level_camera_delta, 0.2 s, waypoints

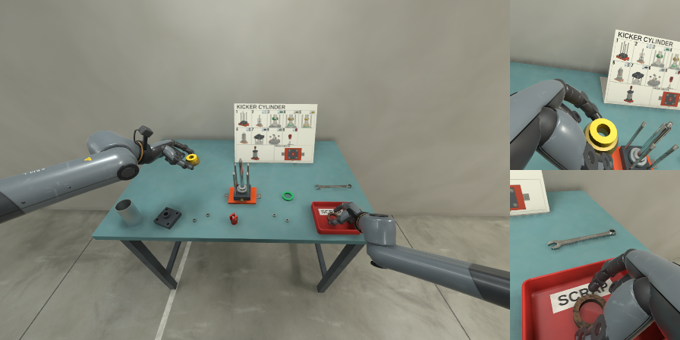R 314 612 407, -42 86 29, 66 6 75, 32, tips 17 13 124, 26 78 125, 6 45 63, -14 43 56. L -218 388 476, 72 70 7, 21 -11 -97, 25, tips 16 -19 124, 26 -75 125, 6 -45 63, -14 -43 56. Base. Head 0 42. Camera 634, 0 67 74, 100 0 0

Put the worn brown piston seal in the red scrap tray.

R500500500500500500508t500495500i501506500m500498507r500499505 L500500500500500500485t504488498i499513498m500500500r500500500 B500500500 E500500
